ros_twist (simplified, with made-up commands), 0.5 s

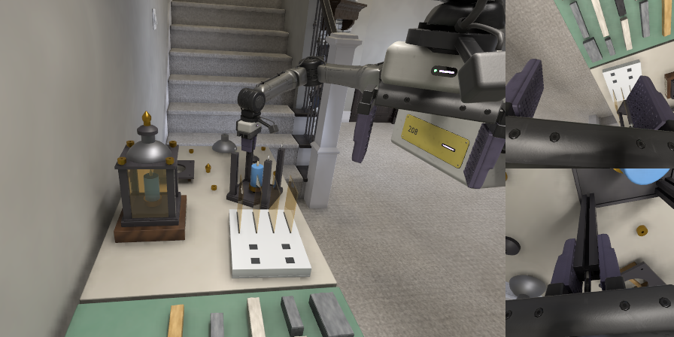R 437 -446 157, 0 0 -100, 65 76 0, 20. L 498 383 483, 0 0 -100, 77 -64 0, 94. Base. Camera 741 629 603, -26 -86 -43, -96 26 7

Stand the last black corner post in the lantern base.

right_twist: {linear: {x: 0.000, y: 0.000, z: -0.006}, angular: {x: 0.00, y: 0.00, z: 0.00}}
right_gripper: {position: 0.034}
left_twist: {linear: {x: 0.000, y: 0.000, z: 0.000}, angular: {x: 0.00, y: 0.00, z: 0.00}}
left_gripper: {position: 0.094}
cmd_vel: {linear: {x: 0.000, y: 0.000}, angular: {z: 0.000}}
